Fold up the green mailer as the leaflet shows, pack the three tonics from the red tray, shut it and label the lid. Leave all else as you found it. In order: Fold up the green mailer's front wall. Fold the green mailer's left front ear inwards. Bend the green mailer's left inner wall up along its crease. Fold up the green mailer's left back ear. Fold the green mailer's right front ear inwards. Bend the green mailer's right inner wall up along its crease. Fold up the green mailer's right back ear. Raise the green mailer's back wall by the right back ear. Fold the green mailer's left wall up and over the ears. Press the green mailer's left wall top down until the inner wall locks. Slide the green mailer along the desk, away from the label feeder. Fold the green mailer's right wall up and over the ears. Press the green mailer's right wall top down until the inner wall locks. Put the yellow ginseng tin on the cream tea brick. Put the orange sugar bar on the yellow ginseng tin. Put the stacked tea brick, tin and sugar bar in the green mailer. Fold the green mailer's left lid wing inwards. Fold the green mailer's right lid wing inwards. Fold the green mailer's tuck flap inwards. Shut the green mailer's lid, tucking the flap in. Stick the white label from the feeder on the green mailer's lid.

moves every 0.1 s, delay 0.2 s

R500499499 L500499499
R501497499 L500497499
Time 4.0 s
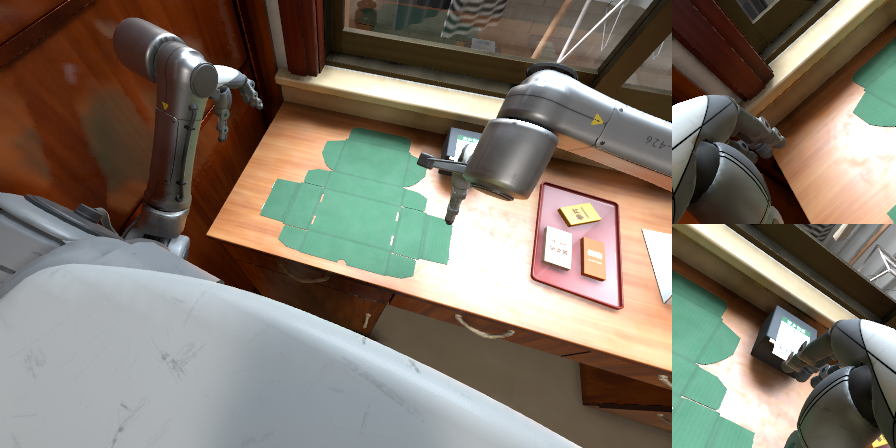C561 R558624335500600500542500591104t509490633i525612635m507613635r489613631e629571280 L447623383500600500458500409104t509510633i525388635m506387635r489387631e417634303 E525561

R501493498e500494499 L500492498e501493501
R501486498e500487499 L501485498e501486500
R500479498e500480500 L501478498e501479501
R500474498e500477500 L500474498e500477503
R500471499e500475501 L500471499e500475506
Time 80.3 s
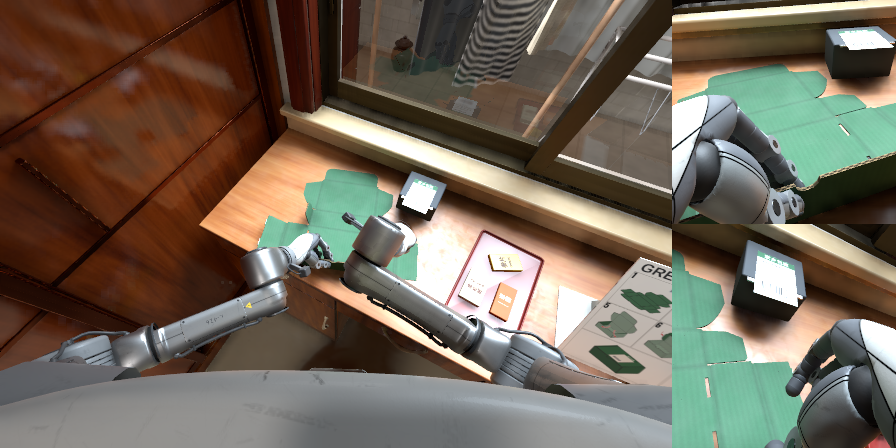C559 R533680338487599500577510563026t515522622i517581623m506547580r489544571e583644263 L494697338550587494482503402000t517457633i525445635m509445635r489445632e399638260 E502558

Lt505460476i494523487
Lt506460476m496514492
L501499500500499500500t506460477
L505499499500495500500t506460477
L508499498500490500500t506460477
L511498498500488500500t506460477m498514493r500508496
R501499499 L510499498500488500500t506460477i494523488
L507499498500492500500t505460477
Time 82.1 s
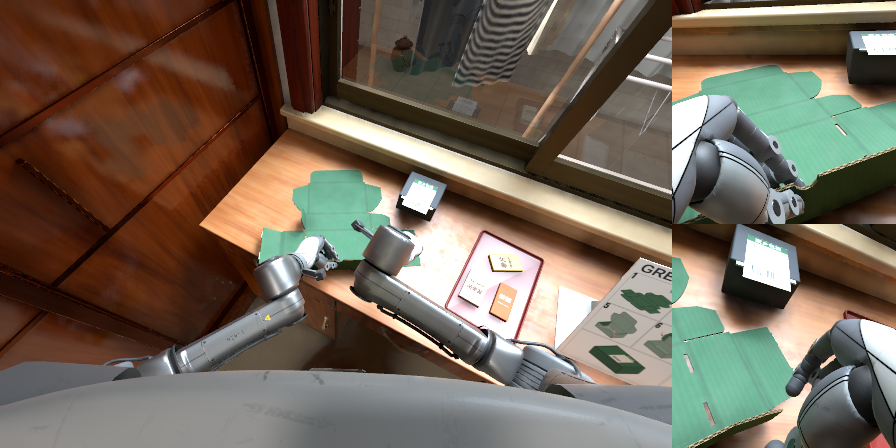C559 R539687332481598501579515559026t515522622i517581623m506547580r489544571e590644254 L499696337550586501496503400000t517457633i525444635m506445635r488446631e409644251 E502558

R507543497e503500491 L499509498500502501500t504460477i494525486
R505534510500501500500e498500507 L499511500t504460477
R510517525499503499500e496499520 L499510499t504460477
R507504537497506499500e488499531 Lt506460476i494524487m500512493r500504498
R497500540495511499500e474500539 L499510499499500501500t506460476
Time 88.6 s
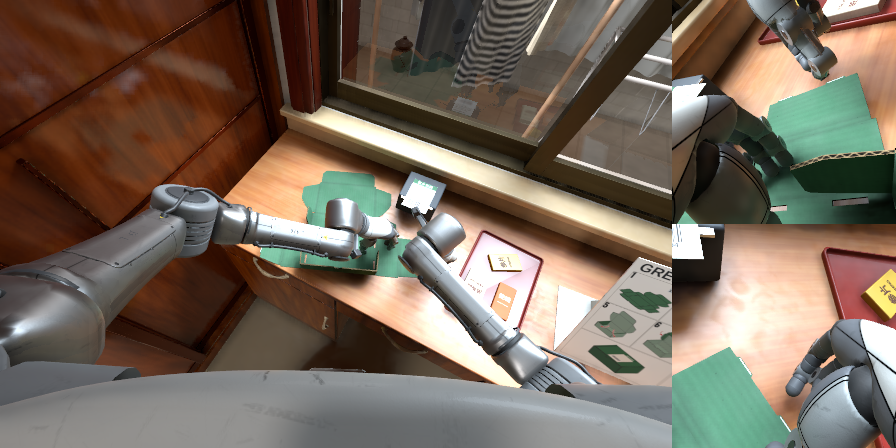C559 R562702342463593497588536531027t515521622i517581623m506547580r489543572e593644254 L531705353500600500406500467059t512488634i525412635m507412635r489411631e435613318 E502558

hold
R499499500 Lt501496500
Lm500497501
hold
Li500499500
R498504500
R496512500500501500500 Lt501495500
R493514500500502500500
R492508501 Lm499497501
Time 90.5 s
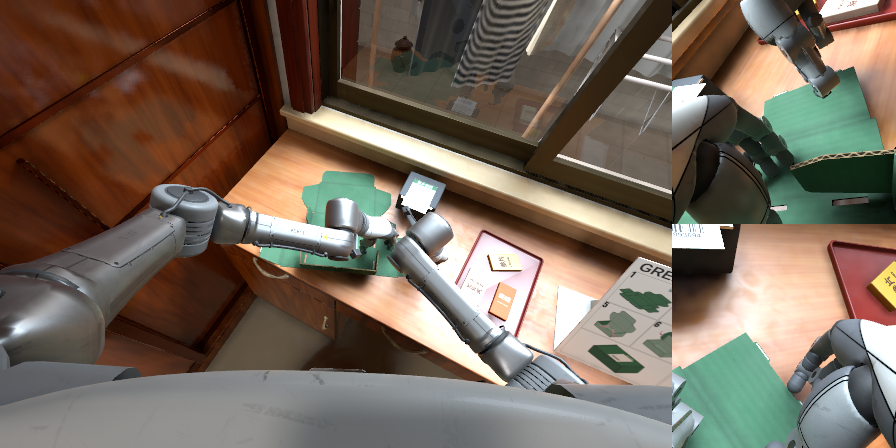C559 R556701343464593498589535529030t515521622i516586625m506547580r489543572e588645256 L531705354500600500406500467060t512487635i525412636m506411635r489411631e435613319 E502558

R482484502499499504500i502487497 Lt501493500
R478486503499498505500i502487497 Lt501493499m501498501
R475490503498498506500i502486498
R475497502498498507500
R479502501498499506500
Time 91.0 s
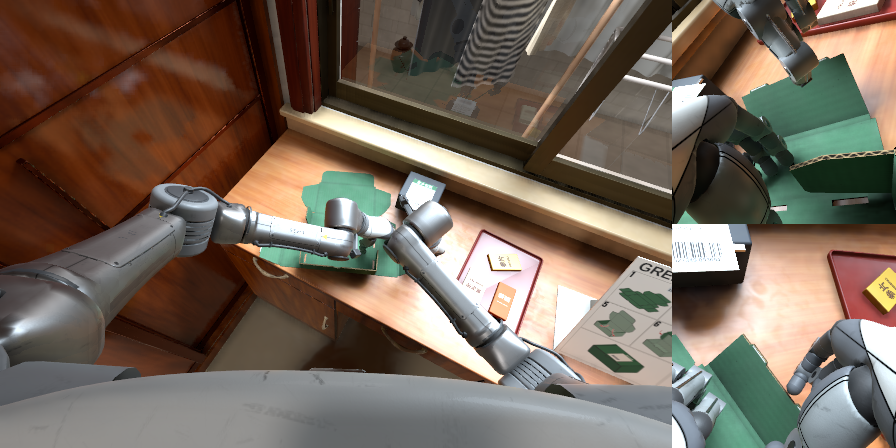C559 R547692344458591496586541529023t515521622i518572620m506547580r489543572e585645259 L531705354501600500406501467060t512487634i525411636m506410635r489411631e435613319 E502558

R481503501498499505500i499502503 Lt501493500m501499501
R492501500499500502500i499506504e498500504 L499508499500500501500t501493500i499500499
R510499498500500498500i498508504 L499508499m500500501
R523499496501500495500i498509504 Li499501499m500501501
R530497495502500494500i498510504 Li500501500
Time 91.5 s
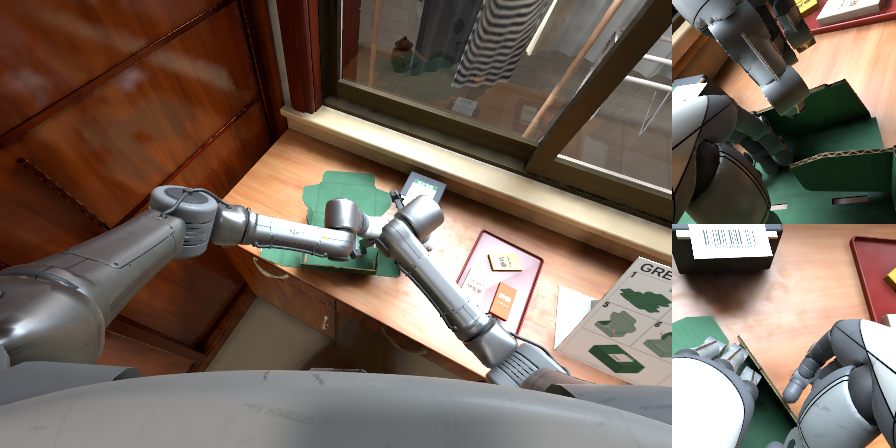C559 R544691344455589495585544529022t515521622i518571621m506547580r489543572e583645260 L531705354500600500406500467060t512487634i524411635m507410635r489411631e435613318 E502558

R524497496501500495500i498510503
R513498498i499504500 Lt501492500i501500501m500501501
R503498500500500499500i500500499
Ri500498498
Lm500501501
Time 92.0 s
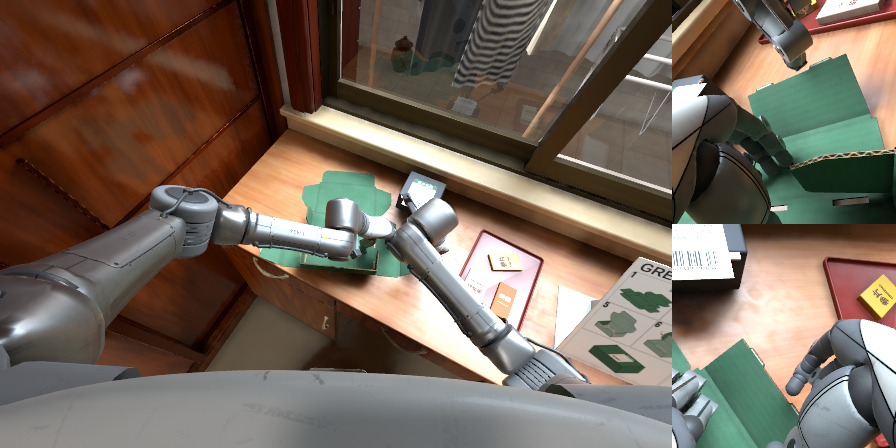C559 R553690343461592497588538530028t515521622i516582625m506547580r489543572e588645257 L531705354500600501406500467059t512487634i524412635m507411635r489411631e435613318 E502558

R498498506501505500500i500499499 L498502500
R496496517501512500500 L498493502500501500500
R493494525501518500500e477499525 L486488502500500500500t501497500
R491492528501520500500e475497529 L465489501500496500500t499504500
R489496529501518499500e480493532 L449494498500492500500t499506500m500500499
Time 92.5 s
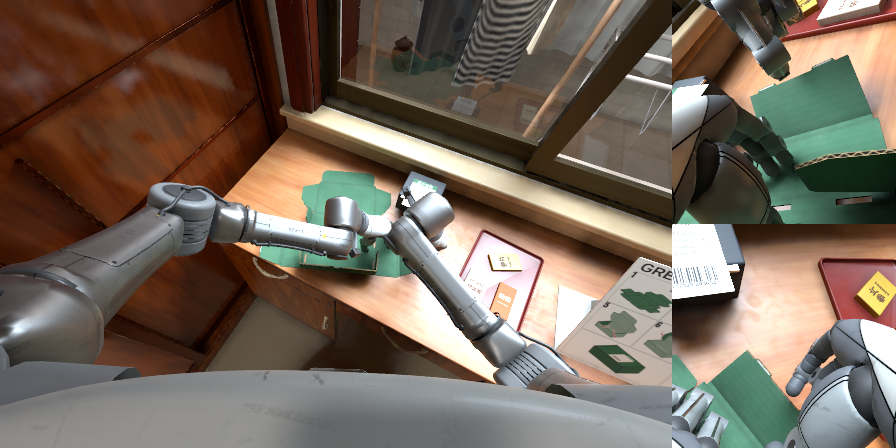C559 R551689349461592503591538517027t515521622i517580623m506547580r489543572e581645261 L528702354500600501406500467052t514480634i525411636m507412636r489411631e431611318 E502558

R487503530501514498500e490488538 L444497496500491500500t499506500
R488509532501511498500e496484542 L447500496500491500500
R490512534500510499500e490484540 L451504498499491500500
R493518527500508500500e484488529 L464507499499494500500
R495528513e486494514 L482509499500497500500
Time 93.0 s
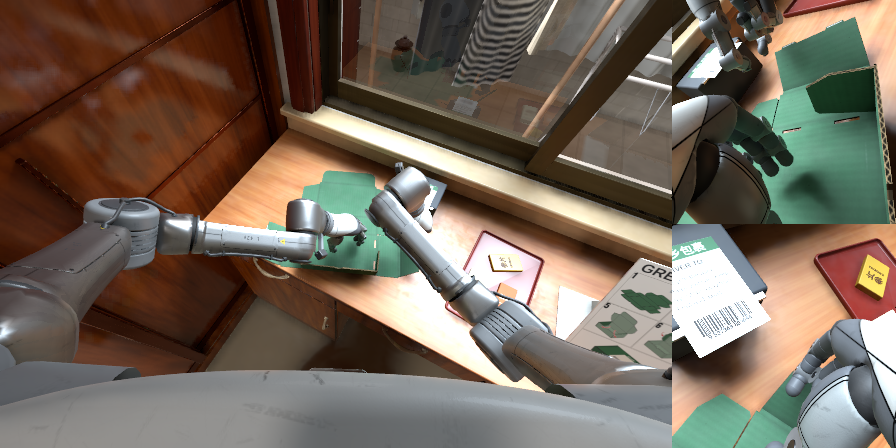C559 R546691366465593514593536493027t515521622i517580623m506547580r489543572e575639280 L503701353500600501412500453058t513486634i525411636m507412635r489411631e409613309 E502558

R497532501e491499504 L496510499
R498528497501500500500e493501501 L501511498
R497518498 L501508498
R494509500 L500508498
R491503501
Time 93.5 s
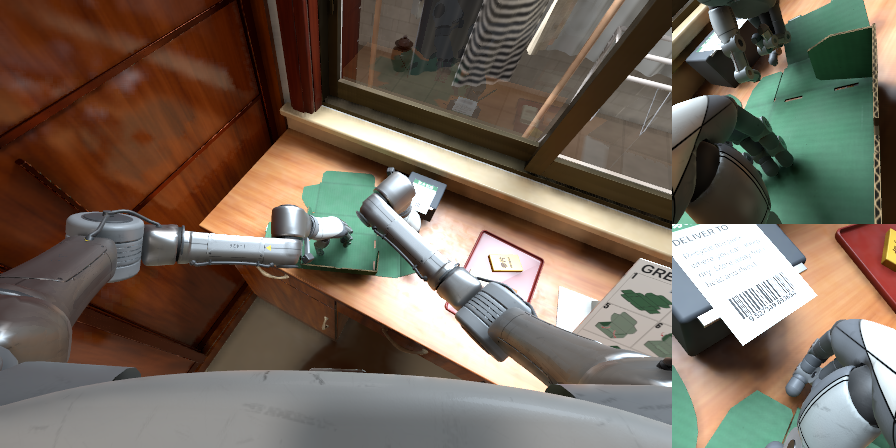C559 R544705370466593515593536490027t515521622i517580623m506547580r489543572e570638284 L498705354500600501413501451059t512487634i525412636m507412635r489411631e406615307 E502558

R490501500
R493499500
R495497500
R496494499i500495500 Lt500497501i501498500
R497491499i501493500 Li501497500
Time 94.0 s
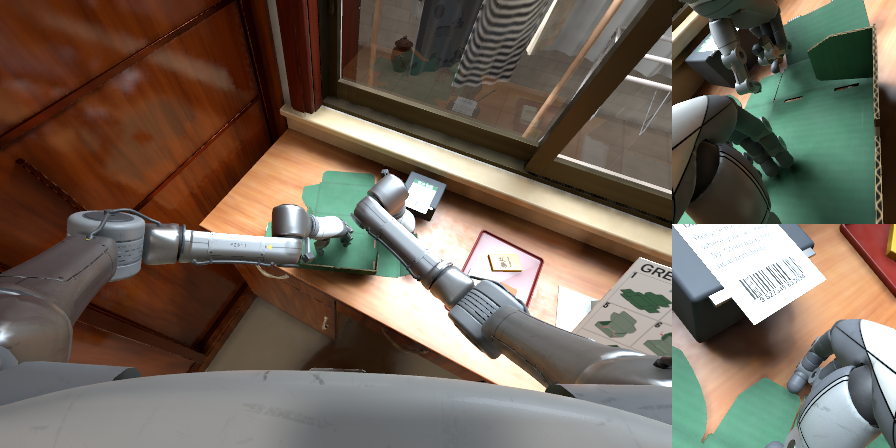C559 R541705371466593515593535490029t515521622i516586624m506547580r489543572e567638285 L498705354500600501413501451059t512488634i524413635m507412635r489411631e406615307 E502558

R496488499i501491499
R493485500i501490499 L499508497500500500500t501496500m499499500
R490483500500500502500i501489498 Li501497500m499499501
R487483501501499504500i501488498
R483484501501499507500i501487498 Li501496500
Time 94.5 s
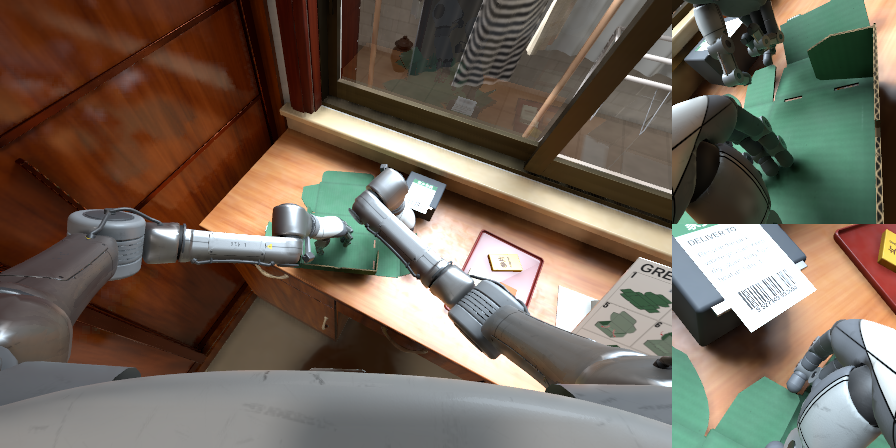C559 R539699371466593515593536490029t515521622i516586624m506547580r489543571e567638285 L498705354500600500413500451059t512488634i525413635m506412635r489411631e406614307 E502558

R479485501500499508500i501488498e497499503
R476490501499498510500i501489499e498497506 Lt501495500
R476496503498497511500i500496501e502494509
R476500503496497510500i499502502e502492514 Lm501499501
R475505503495497507500i498506503e499489519 Lt501495500i499500501
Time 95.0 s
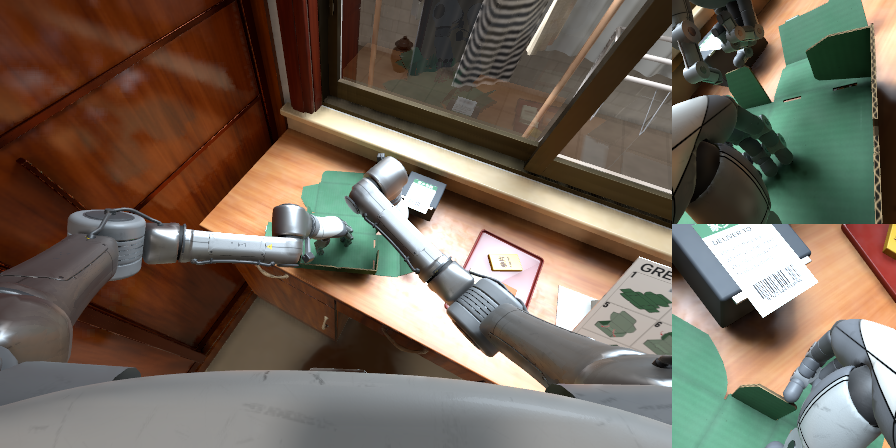C559 R528691372452587513587549492021t515521622i518569621m506547580r489543571e568637287 L499705354500600501413500451061t512488634i526409635m506411635r489411631e407615308 E502558

R477511503495497504500i498508503e494490518 Li499501501
R481514503496498502500i498507502e488491514
R484516502498498501500i499506501 Lt501494500i499501500
R486516501499499501500i499505501 Li499502500
R490515500
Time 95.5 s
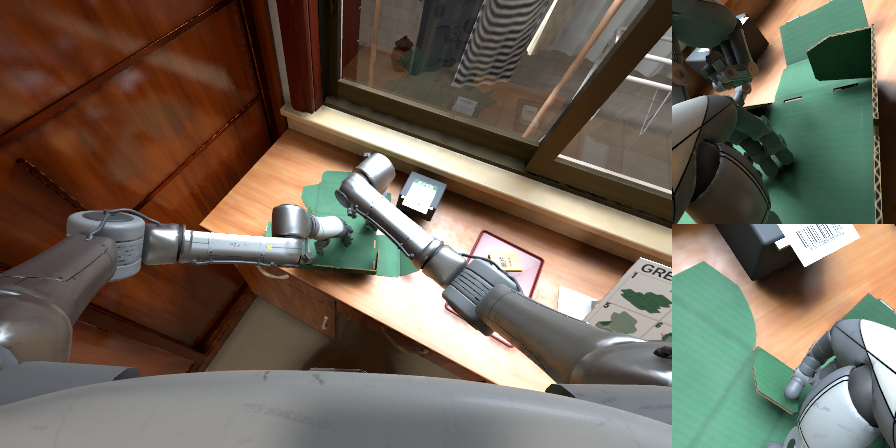C559 R518697372448585505585553492026t515521622i517578624m506547580r489543571e563633293 L499705354500600501413501451061t512488634i525410636m506412635r489411631e407615307 E502558

R494514500i499503500
R498510499 Lt501493500i499503500
R500505499
R506494499i499502501
R517476498501501500500 Li499504500m501499501
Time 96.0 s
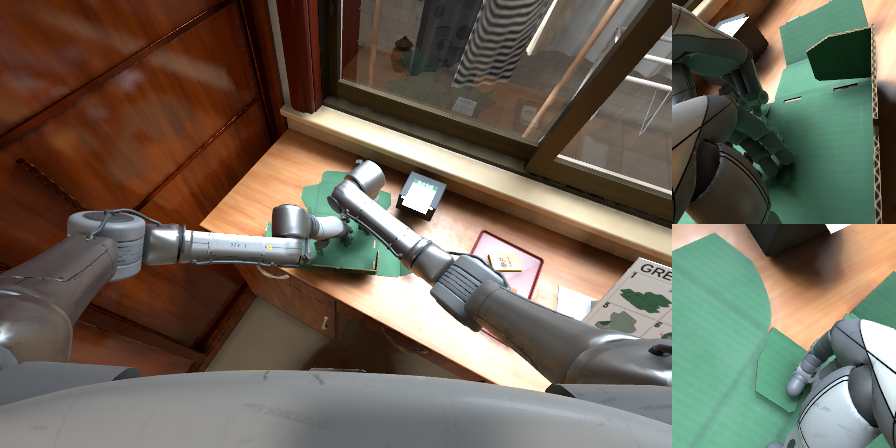C559 R515703373448585505585553492026t515521622i517579623m506547580r489543572e560632295 L499705354500600501413500451061t512488634i525410636m506412635r489411631e407615307 E502558

R532471496504502497500e530506490
R544484493507504492500 Lt501492500
R539497494506504492500i500499500
R521500497503502495500 Li499504500
R506500500501501498500 Li499504499m501498500
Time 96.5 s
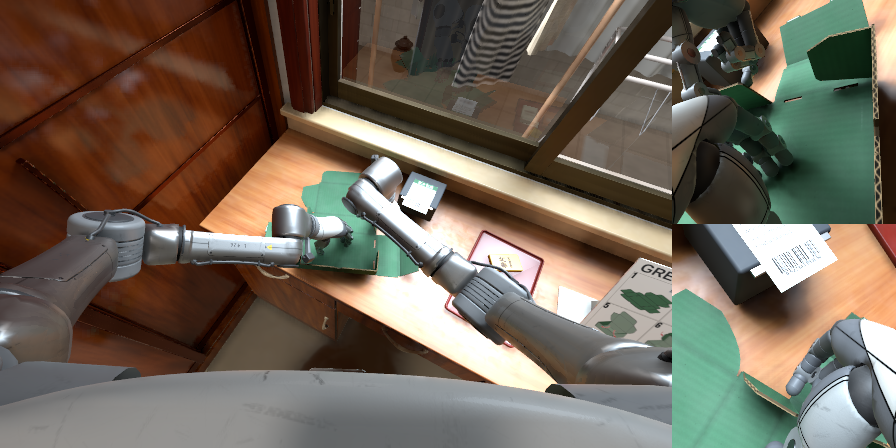C559 R530695371455588514588546492027t515521622i516582624m506547580r489543572e571636288 L498705354500600501413500451060t512488634i525411636m506412635r489411631e406615307 E502558

R500500500
Lt502491499i499504499
Lt501491500
Li500501500
Ri500499500
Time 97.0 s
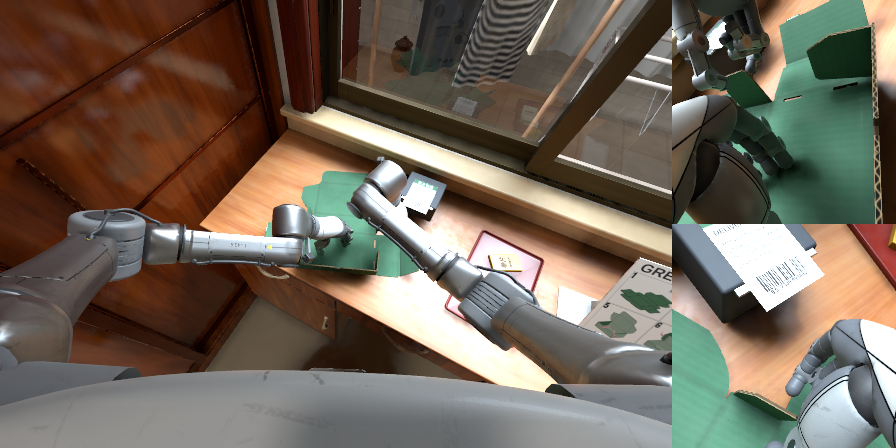C559 R532695371457589515589545491027t515521622i516581624m506547580r489543571e572636288 L498705354500600500413500451058t512487634i524414635m507411635r489411631e407615307 E502558

R501501505497499495500t501503500i501495500 Li500500501
R503503514493497486500t501504500i501494500 Li501499501
R503506517492496483500t501505500 Lm500500502
R502512513494497487500t500503499i500496498
R502512506497499493500t501511497i502488495m500500497r500501498 Li501498500m500500501
Rt500502500i500496500m501500500r501500500 Li501497500
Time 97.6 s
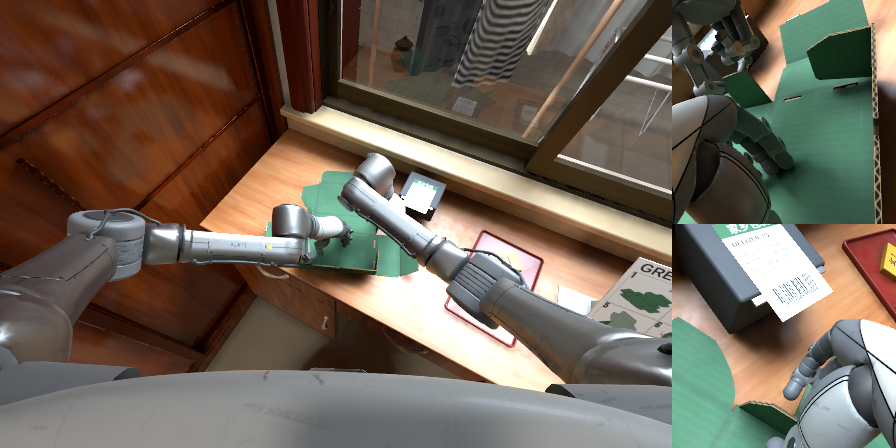C559 R533697376472596506596528492020t515525622i517575624m506547580r489543571e563629299 L499705354500600500413500451058t512487634i524414635m507411635r489411631e407615307 E502558

Rt500504501i500497502m500500501r501500500
Rt500502502i500499503r500500501 Li500498500
R500500500i501496501 Lt501491499
Rt501505500i501494500 Li500498500m499500501
Rt501506500i500494500
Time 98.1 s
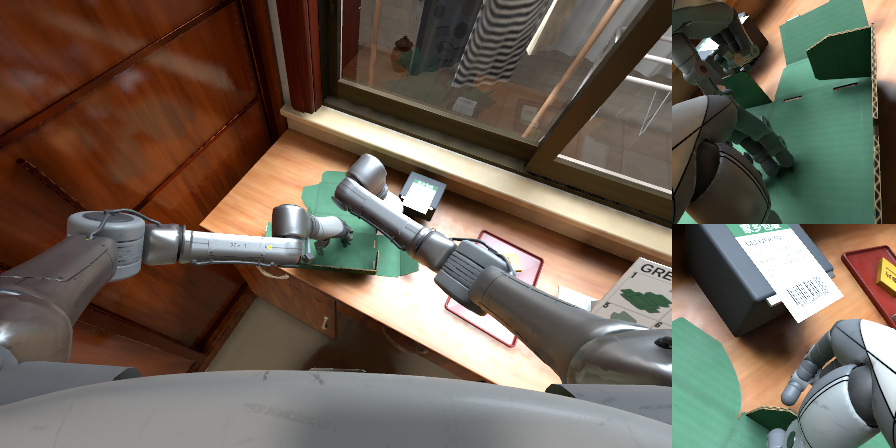C559 R534700377476597504597524492010t516531623i518569624m507547580r490544571e561628300 L498705354500600501413500451059t512487634i525412635m507411635r489411631e407615307 E502558

Rt501506500i500494500
Rt501506500i500494500 Li500498501
Rt501506500i501494500 Lt501493500
Rt501506500i501494499 Lm500501501
Rt500505498i501495497 Lm500500501
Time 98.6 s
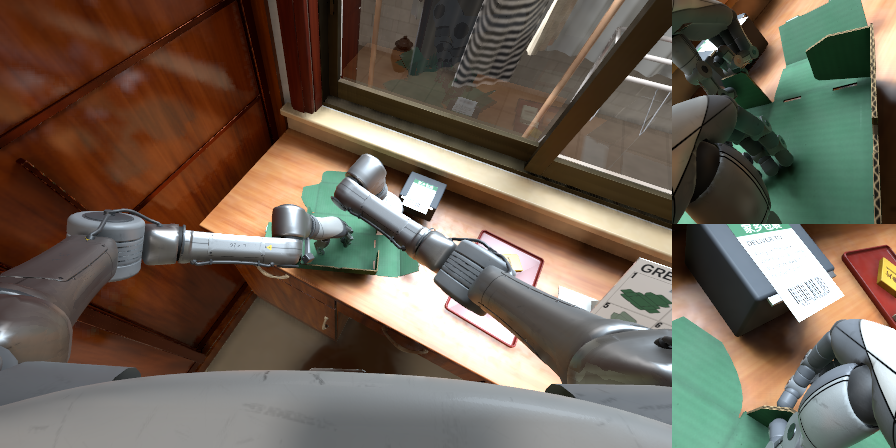C559 R534700377476597504597524492000t518539623i519560625m507547580r489544571e561628300 L499705354500600501413501451057t513485634i525412636m506411635r489411631e407615307 E502558

Rt502515492i503485490m500500497r500500497 Lt501495500
Rt503526485i505477482 Lt501496500
Rt504530483i506474480m500500496r500500497 Li501497499
R500499500t504529484m500500497r500500497 Lt501497500
R499499500t504529484m500500497r500500497
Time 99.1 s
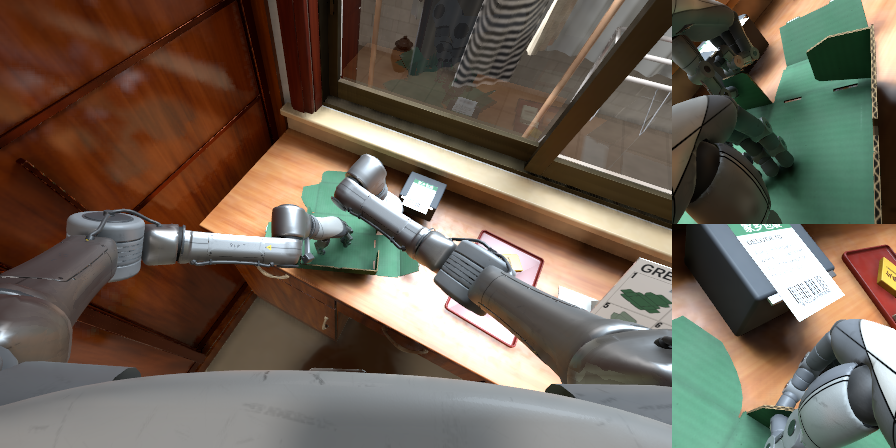C559 R534700377476597504597524492000t518542622i520556623m507548578r489544569e561628300 L499705354501600501413501451056t513484634i525412636m506412636r489411631e407615307 E502558

Rt504529484m500500497r500500497 Li500501500
Rt503528484m500500497r500501497 Lt500497500i499502500m500499500
R498499500t503528484m500500497r500501497
Rt503528484m500500497r500501497 Lt500498500
Rt503528484m500500497r500501497 Lm500499501
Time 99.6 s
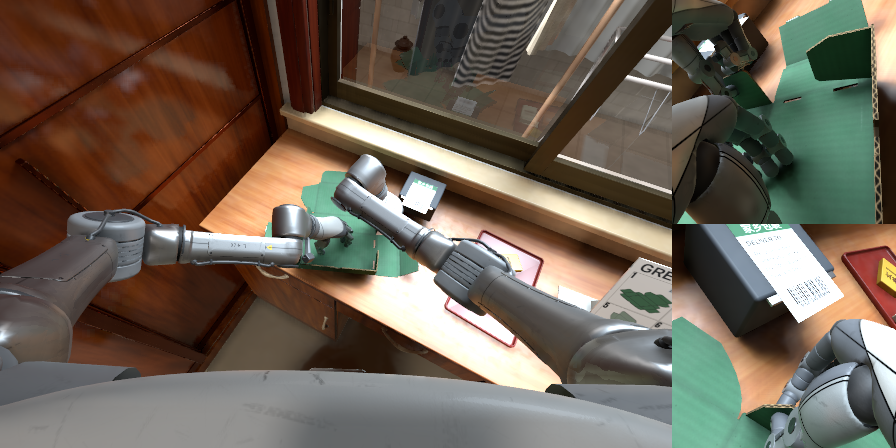C559 R534700377476597504597524492000t519543622i520557623m507548574r489544564e561628300 L498705354500600501413500451057t513485634i525411635m506412635r489411631e407615307 E502558

R496496495502499500500t503528484m500500497
R495492488507498499500t503528484m500500497r500501498 Lt500498501i500501501
R494491481510497499500t503528484m500500497r500501499e520516478 Lt500498501m500498501
R495492476510496499500t503528484 Lt500498501
R495495475510495500500t503527484 Li499500500m500497501
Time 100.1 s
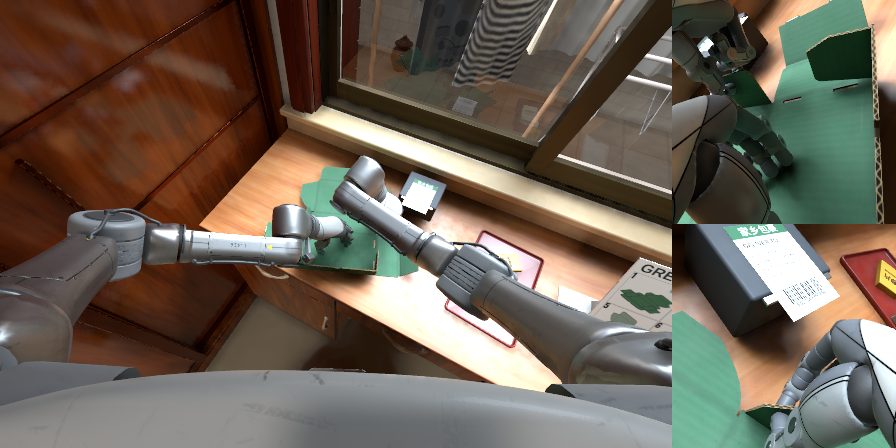C559 R533698373478597512597522496000t519544622i520557624m507548569r489546560e565632294 L499705353500600500413500451057t512487634i525413636m506413635r489411631e407615307 E502558

R495498475511494500500t503527484i506473479
R494503475511495500500t503527484 Li498497500m500497501
R494508475510497500500t503528484 Lt501493499i499496500m500496501
R494514476508498500500t503528484 Lt500495499i499500500m500499500
R494519478506499501500t503528484 Lt500489499i500504500m500502500
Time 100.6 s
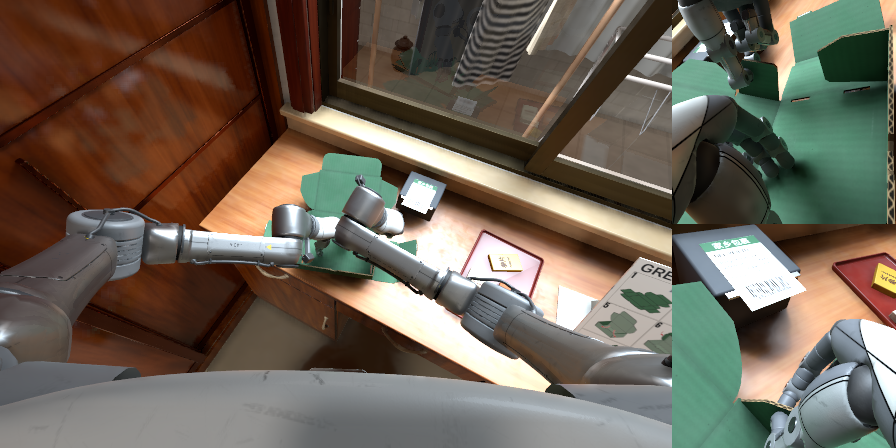C559 R532696364479594529598520507000t519544622i520558623m507548568r489546560e574639281 L498705353500600500413500451060t512490635i525415635m507413635r489411631e406614307 E502558

R494518484504499501500t503528484i506473481 Lt501484499i500507500m500504500
R496514492t504529484i506474482e501502495 Lt501488500i500504500m500502500
Rt504529485 Lt500491500i500502500
Rt504529485 Lt500494500i500501500m500498500
Rt504529485 Lt500496500i500499500
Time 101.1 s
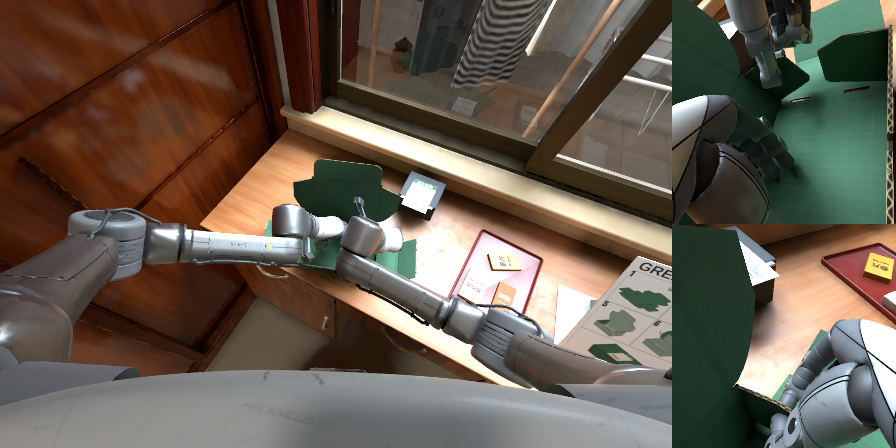C559 R531698359480590538598518509000t518542621i520557621m507548568r489546560e576642276 L498705354500600500413500451055t512487634i525415635m507416635r489411631e407615309 E502558

Rt504529485 Lt500497500m500498500
Rt504529485 Lt500498500m500498500
R497508499497500501500t504529485 L498502497t500499500i500498500
R497506499496502501500t504529485 L497492493i500502500m500502500r500504501
R496503498495503501500t504529485 L496477491t500488499i500512499m500507500r500511500
R496501496495503501500t504529485 L495462493t502472495i499521497m500512498r500511500e480479507
R496502494t504529484 L493456495500499500500t504457487i498527494m500515497r500508500
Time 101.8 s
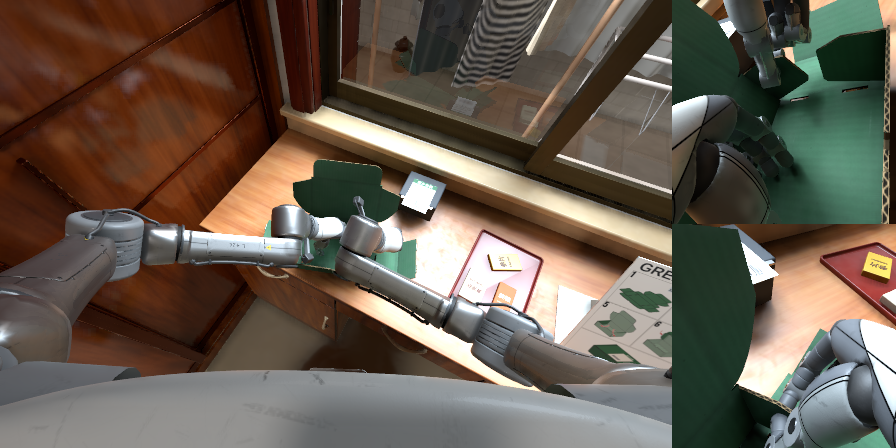C559 R531698358480591536598519506000t518542621i520557621m507548568r489546560e575642275 L498703352500600500413500451055t513485634i525415635m507414635r489413631e403613307 E502558

R497505492500501501500t504529485 L492457496499497500500t499506501i500496501m500499501r500499500
R497509490502500501500t504529484 L489464498495487500500t497516504i501490503m500498502r500501500
R498512489503500500500t504529485 L484474501491474500500t496520507i501490504m500499502r500504500
R499511491502500500500t504529485 L479481503489465499500t500501502i500502501
R499507494t504529485 L477484504489463499500i500504500m500505500r500505500e491509485
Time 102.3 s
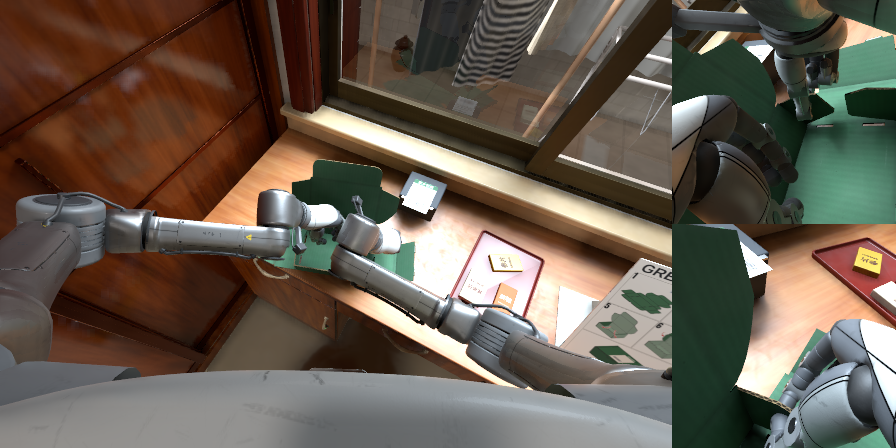C559 R530698355481591536598519504000t518542621i520556622m507548568r489546560e574643272 L493683350500600496420498440034t515473633i525425635m507422635r489422631e393606306 E502558

Rt504529484 L477485505488462500500t501489498i500505499e494506489
Rt504529484 L478485504488462500500t502475492i499513496m500507498e497505492
R500504498t504529484 L478484503488462500500t500501500i501500500m500501500
Rt504529484 L477484503489463501500i500496501
Rt504529484 L478484503489463501500
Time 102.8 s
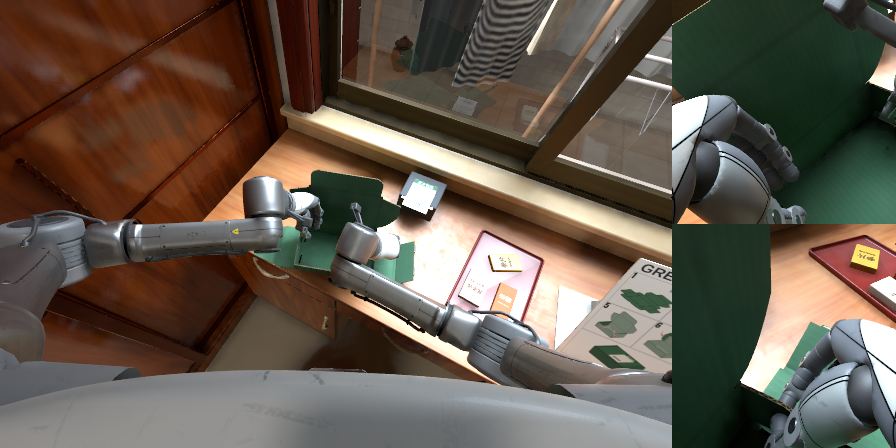C559 R530700353481590538598518505000t518543621i520556622m507548568r489546560e575643271 L482674351511597479474482405009t518457631i524435633m507430634r489428631e389610299 E502558

Rt504529484 L478484503488462500500i500497501
Rt504529484 L473492502489463498500e497503494
Rt504529484 L465506502490466496500
Rt504529484 L457519502491468494500
Rt504529484 L451527502492468493500
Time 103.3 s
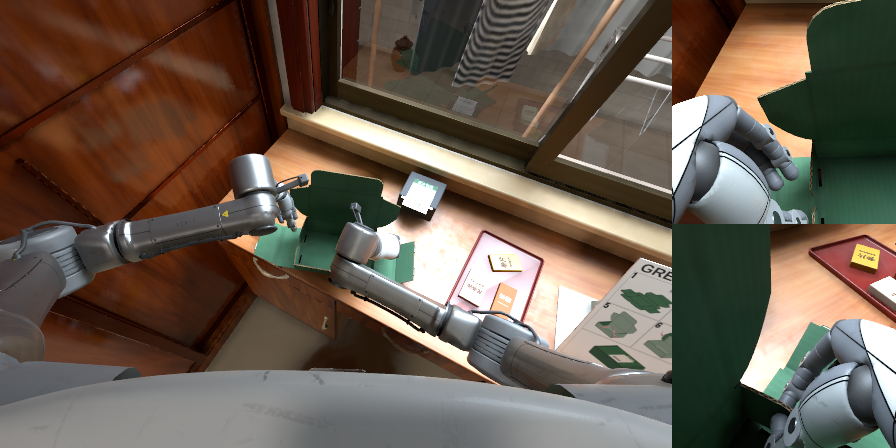C559 R529700354481590538598519505000t518543621i520556622m507548568r489546560e574643271 L469668353531591474536463414026t515470634i525428636m507428635r489428631e387612294 E502558

Rt504529484 L450531501493469492500
Rt504529484 L450532501493469492500e486506470
Rt504529484i506474481 L450532500493469492500e488505473
Rt504529484 L451531500493469492500
Rt504529484 L464524500495476494500
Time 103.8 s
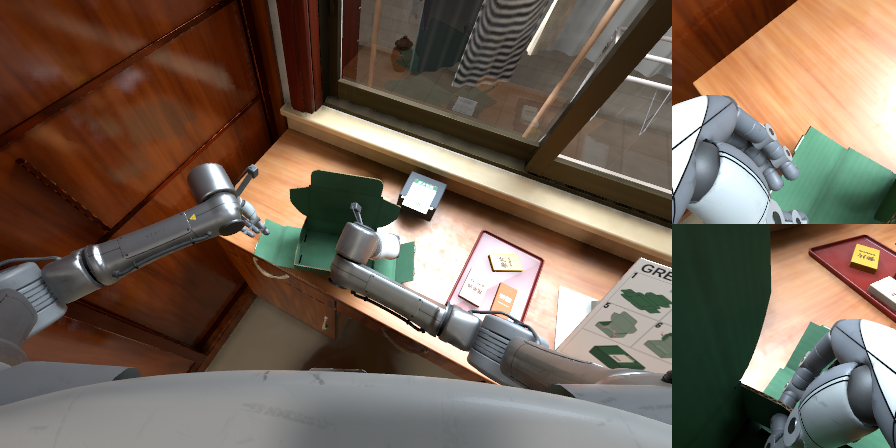C559 R530700354481590538598518504000t518543621i520556622m507548568r489546560e575643272 L445683354556582486568445453026t515470634i525428636m507428635r489428631e379616278 E502558

Rt504529484 L483510500
Rt504529484
Rt504529484 L502499499
Rt504529484
Rt504529484
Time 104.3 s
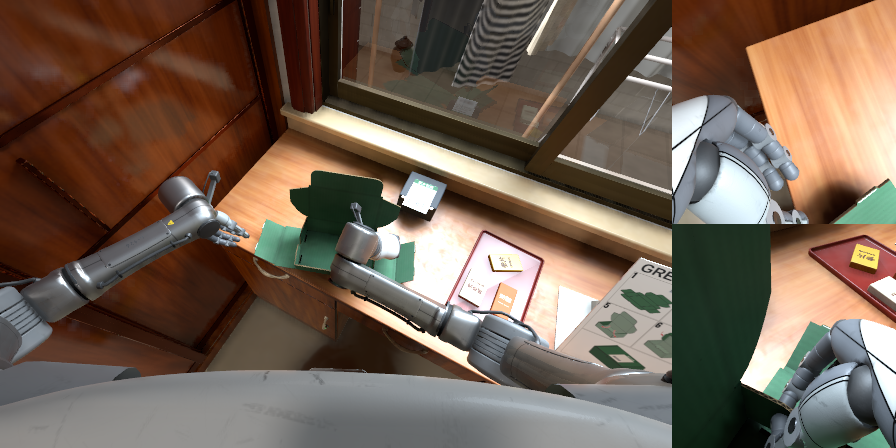C559 R530700354481590538598518504000t518543621i520556622m507548568r489546560e575643272 L433690355564577497574437475026t515470634i525428636m507428635r489428631e378618272 E502558

Rt504529484
Rt504529484 L502499500
Rt504529484 L502499500
Rt504529484
Rt504529484
Rt504529484
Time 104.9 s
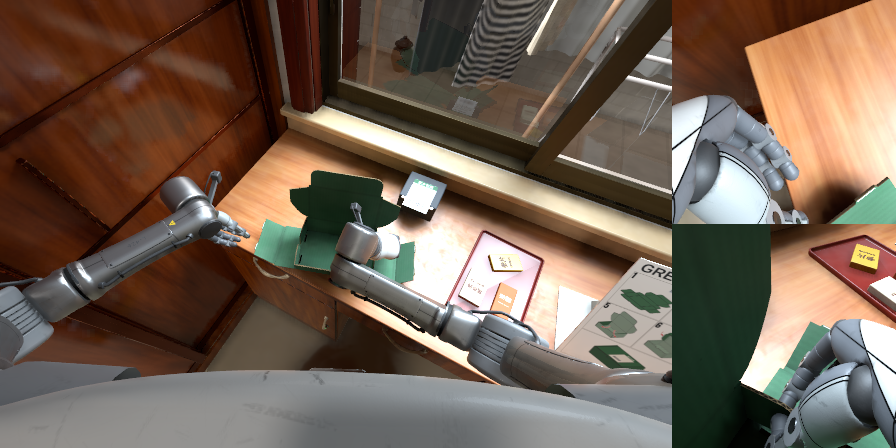C559 R530700354481590538598518504000t518542621i520556622m507548568r489546560e575643272 L433690355564577497574438475026t515470634i525428636m507428635r489428631e378618273 E502558

Rt504529484 L505501499
R500506497t504529485 L519507496
R500508496t504529485 L533513494500501501500
Rt504529484 L534516493
Rt504529484 L527515495501500502500t500497500i500503500m500502500r500502500
Rt504529484 L517509497502499505500t501494500i500506500m500505500r500505500
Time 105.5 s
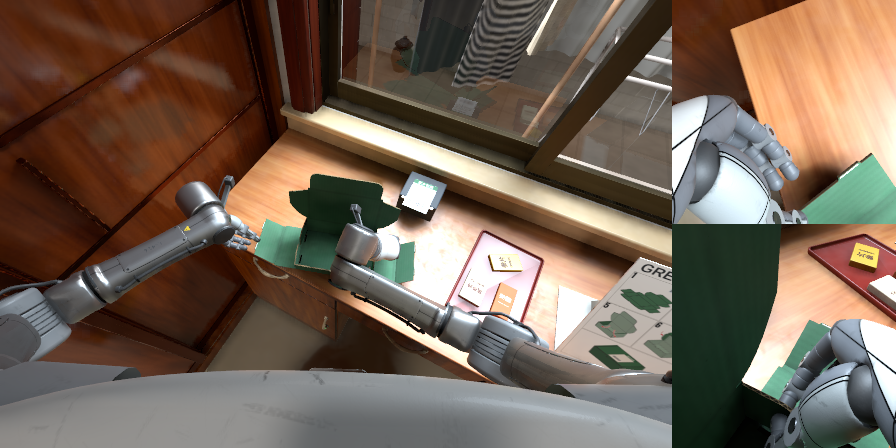C559 R530700353481590538598518505000t518542621i520556622m507548568r489546560e575643271 L443695353563577497574438474026t515470634i525428636m507428635r489428631e384623274 E502558

Rt504529484 L511501498502499508500
Rt504529484 L509497498502499509500t501495500i500506500m500505500r500505500e508502508
Rt504529484 L509497498502499509500t501496500i500506500m500505500r500505500
Rt504529484 L509497498502499509500t501496500i500506500m500505500r500505500
Rt504529484 L509497498502498509500t501496500i500507499m500505500r500505500
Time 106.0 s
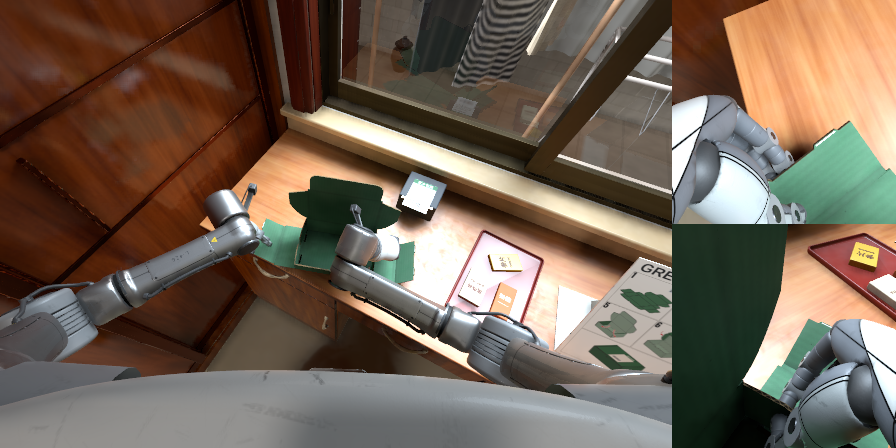C559 R530700353481590538598518505000t518542621i520556622m507548568r489546560e575643271 L449697353553585500582449474012t516464634i525436636m507435635r489434631e390626276 E502558

Rt504529485 L509498498502498510500t501496500i500501499m500505500r500505500
Rt504529485 L510498498503499510500t501496500m500505500r500505500
Rt504529485 L510498498503499510500t501496500m500505500r500505500
Rt504529484 L509497498502499509500t501496500m500505500r500504500
Rt504529484 L509498498502499509500t500499500m500501499r500503500
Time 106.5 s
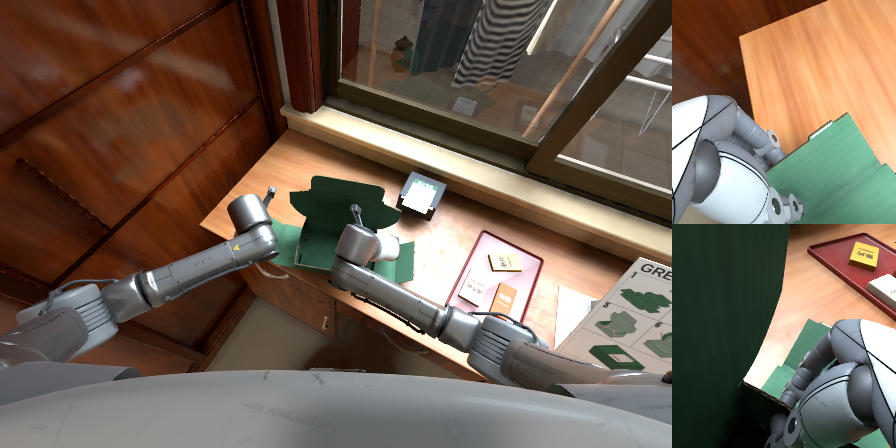C559 R530700353481590538598519504000t518542622i520556622m507548568r489546560e574643271 L453696352537593505590465474002t517458634i525438635m507441636r489442631e397629280 E502558

Rt504529484 L510498498502499509500t502483493i498509497m499506497r500503499
Rt504529485 L510496498502499508500t504467483i497518492m499510494r500506497
Rt504529485 L510493498501499506500t506459475i496523489m499514492r500508496
Rt504529485 L510485498501499505500t505461476m499515492e509500509
Rt504529485 L512478498501499505500t505462477e510499511
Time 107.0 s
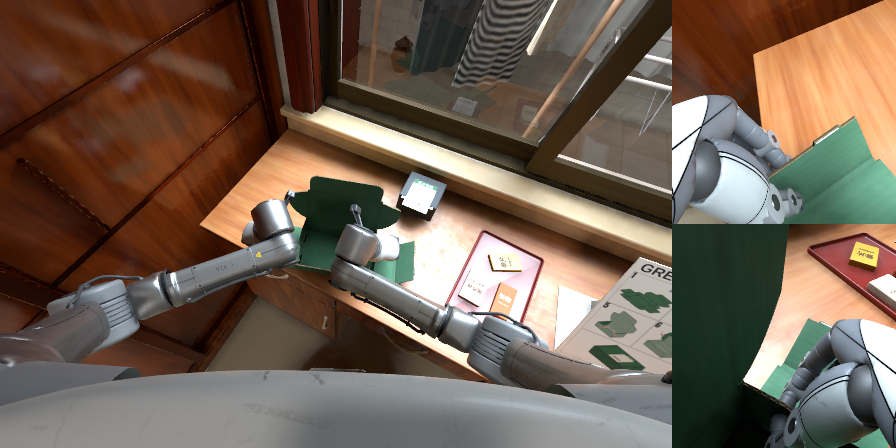C559 R530701353481590538598518504000t518542622i520556622m507548568r489546560e575643271 L456694351522597509595481475000t518454633i525440634m507442635r489444631e403631283 E502558

Rt504529485 L515475498501499505500t505462477i496522489e513499512
Rt504529485 L518477497501499505500t505462477e516501512
Rt504529485 L521479497501499506500t505461476e518498516
Rt504529485 L521483497501498506500t503471485i498516493m500511495r500505498e514489526
Rt504529485 L514489498t501491497i500505499m500503499r500501499e507488522
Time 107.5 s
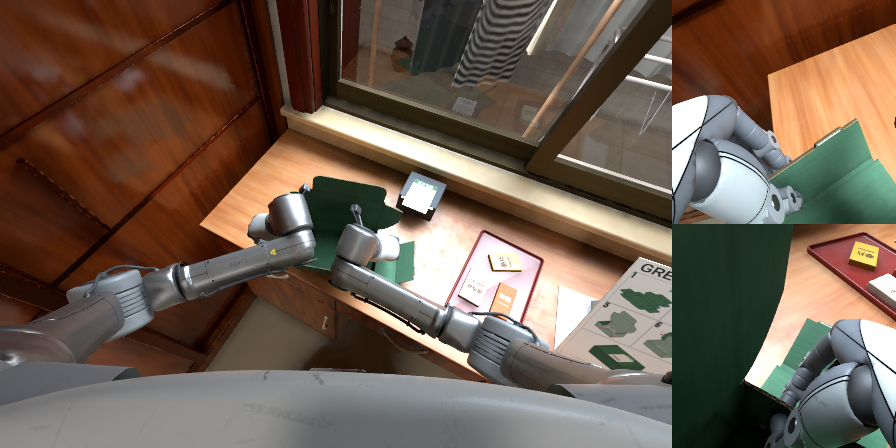C559 R530701353481590538598519504000t518543622i520556622m507548568r489546560e574644271 L463682350512599512597491476000t518454633i524441634m505442635r489444631e409631289 E502558

Rt504529485 Lt500501500i500499500m500499500r500499500e502494510
Rt504529485
Rt504529485 Lt500500499i500499499r500499500
Rt504529485 L500500500500500500500i500499500m500499500r500499500
Rt504529485 Lt500502499i500496500m500497500r500496500
